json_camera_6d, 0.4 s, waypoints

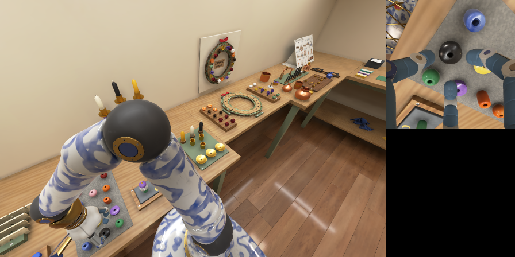R -331 360 526, 0 72 70, -69 -51 52, 43, tips 0 -30 146, 26 15 147, -26 15 146. Base. Camera 682, 0 -72 -69
{"arm": {"position": [-0.331, 0.360, 0.526], "rotation": [-0.728, 0.475, -0.493, -0.685, -0.509, 0.521], "gripper": 0.043, "thumb": [0.000, -0.030, 0.146], "index": [0.026, 0.015, 0.147], "middle": [-0.026, 0.015, 0.146]}, "base": [0.000, 0.000, 0.000]}

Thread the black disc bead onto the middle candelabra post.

{"arm": {"position": [-0.332, 0.387, 0.553], "rotation": [-0.728, 0.476, -0.494, -0.686, -0.509, 0.520], "gripper": 0.043, "thumb": [0.000, -0.030, 0.146], "index": [0.025, 0.014, 0.147], "middle": [-0.026, 0.015, 0.146]}, "base": [0.000, 0.000, 0.000]}
